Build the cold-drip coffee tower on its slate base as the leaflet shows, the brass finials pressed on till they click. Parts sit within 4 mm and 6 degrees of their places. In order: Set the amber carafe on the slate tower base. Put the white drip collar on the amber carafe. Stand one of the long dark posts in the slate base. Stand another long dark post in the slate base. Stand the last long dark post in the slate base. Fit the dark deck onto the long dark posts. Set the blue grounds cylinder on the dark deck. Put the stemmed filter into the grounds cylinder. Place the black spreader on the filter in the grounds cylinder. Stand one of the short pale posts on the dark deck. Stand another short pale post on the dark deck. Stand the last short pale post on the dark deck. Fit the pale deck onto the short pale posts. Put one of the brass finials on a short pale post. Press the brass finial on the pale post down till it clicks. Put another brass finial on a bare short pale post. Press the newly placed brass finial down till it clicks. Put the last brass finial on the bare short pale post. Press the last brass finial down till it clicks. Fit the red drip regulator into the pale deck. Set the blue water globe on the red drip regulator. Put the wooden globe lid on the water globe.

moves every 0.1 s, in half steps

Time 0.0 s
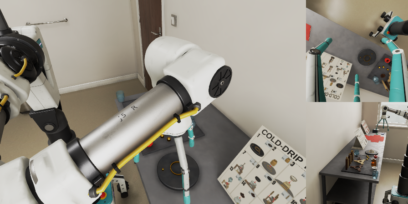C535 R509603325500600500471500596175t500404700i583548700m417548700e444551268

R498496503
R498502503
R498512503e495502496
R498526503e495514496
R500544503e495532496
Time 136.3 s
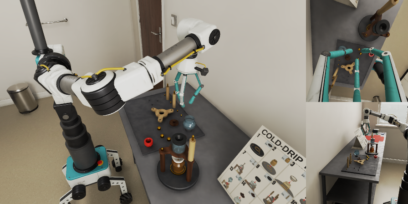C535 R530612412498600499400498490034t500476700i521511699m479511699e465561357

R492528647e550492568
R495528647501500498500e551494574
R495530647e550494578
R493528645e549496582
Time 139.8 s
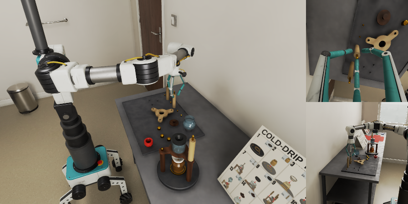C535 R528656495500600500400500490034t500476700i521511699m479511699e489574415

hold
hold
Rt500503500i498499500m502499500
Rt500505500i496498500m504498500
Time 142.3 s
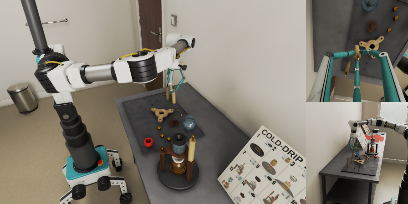C535 R526639482501600500400501490016t500488698i513508699m487508699e487566404

R470444368
R469450365
R468452364
R468452364
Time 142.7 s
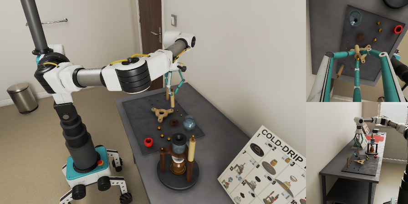C535 R522632461501600501400501490016t500488698i513508699m487508699e482564384

R468454364
R468454364
R468454364
R468454364i477488490m523488490e427500400
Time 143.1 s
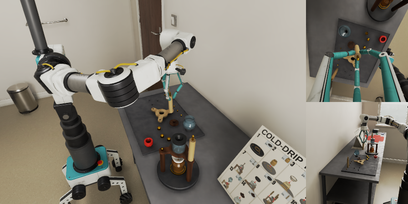C535 R518626443501600501400501490016t500488698i513508699m487508699e473564366

R468454364
R468454364
R467454365
R468454364
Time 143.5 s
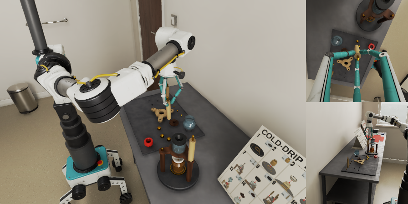C535 R513619419501600501400501490016t500488698i513508699m487508699e461565351

R468454364
R468454364
R469454365
R468456364
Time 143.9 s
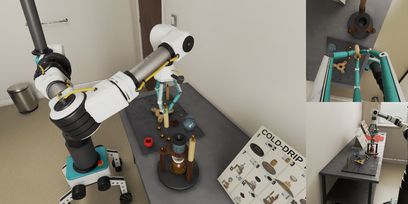C535 R509612398500600501400501490016t500488698i513508699m487508699e449568341

R469462365t500514495
R470470371
R472492390
R477516415
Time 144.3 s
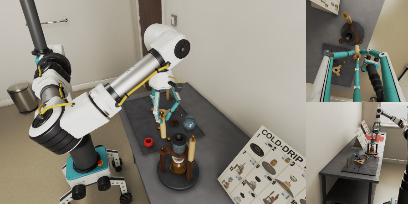C535 R506608380500600501400500490016t500488698i513508699m487508699e439573334

R485530446
R491534474
R495528491
R497518500
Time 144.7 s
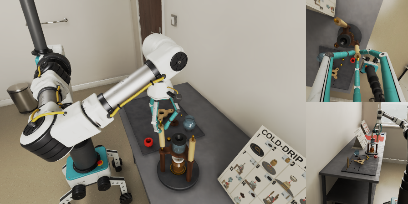C535 R504614373500600500400500490016t500488698i513508699m487508699e434576331

R497510500
hold
hold
hold
R497496503
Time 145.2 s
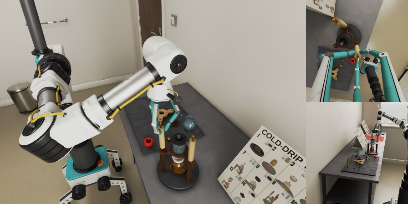C535 R504615373500600500400500490016t500488698i513508699m487508699e433576331

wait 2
R500500503499500504500
R505502504498500509500
R505508504
R503510503t500513496i476489490m524488490
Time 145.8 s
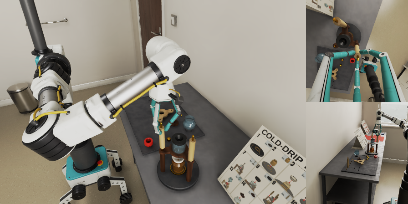C535 R504615373498600500401498490016t500488698i513508699m487508699e435575332

R499512502
R496512502
R496514502
R496514502
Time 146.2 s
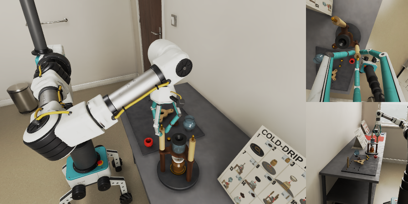C535 R505618373496600499401496490016t500488699i513508699m487508699e435575332

R497514500
R497510500
R499506502
R497502503
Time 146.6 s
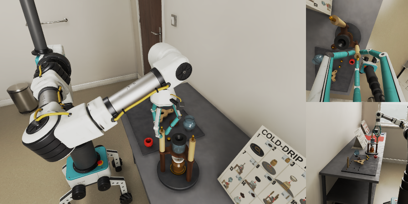C535 R505620373496600499401496490016t500488699i513508699m487508699e434576331

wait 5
Rt500508497i485493494m515493494
Rt500501499i497499499m503499499
Rt500499500i501500500m499500500
Rt500499500i501501500m499501500
Rt500498500i501501500m499501500
Rt500497500i502501500m498501500
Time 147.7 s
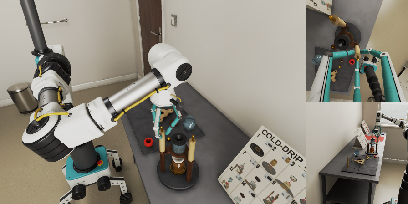C535 R505620373496600499401496490021t500485699i515510699m484509699e434576331

Rt500497500i503502500m497501500
Rt500496500i502501500m498501500
Rt500497501
Rt500497501
R497492500t500496500i503501500m497502500
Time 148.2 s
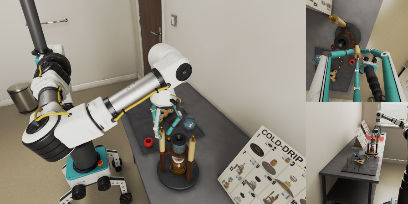C535 R505621373496600499401496490028t500480699i518511699m482510699e434576331

R497478500t500496500
R497464500
R497460503
R496462505
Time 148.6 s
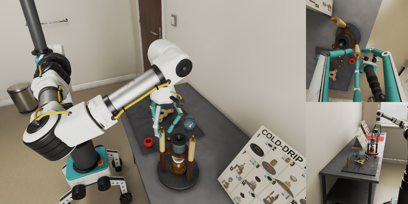C535 R505618373496600499401496490035t500476699i520512699m479512699e435575332

R496466505
R497466503
R497468503
R499468504
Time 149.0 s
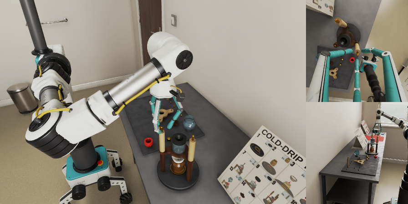C535 R505612373496600499401496490035t500476699i520512699m479512699e437574333

R498468506
R499460526
R502454554e519446518
R507460589e532434527
